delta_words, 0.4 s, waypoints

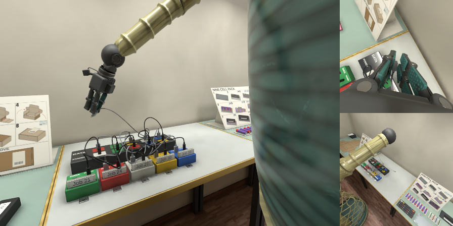R -327 103 669, -49 87 11, 24 1 97, 15. Base. Camera 1096, 0 20 98, 100 2 0

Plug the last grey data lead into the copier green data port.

R right 40 down 11 near 1 tipnear 12 cw 27 tipright 24 close 15 B500500500
